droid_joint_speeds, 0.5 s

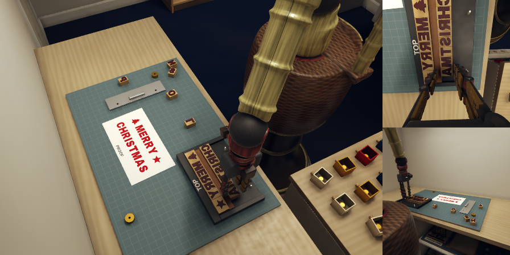R joints -30 21 36 90 -1 32 -55, 511 280 67, 1 0 -100, -100 8 -1, 40. Torso joints 245. Base. Camera 821 562 887, -31 -51 -80, -86 52 0

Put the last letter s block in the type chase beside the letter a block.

[0.28, -0.26, 0.08, 0.28, 0.00, -0.10, 0.56, 0.66, 0.000, 0.000, 0.000, 0.000]
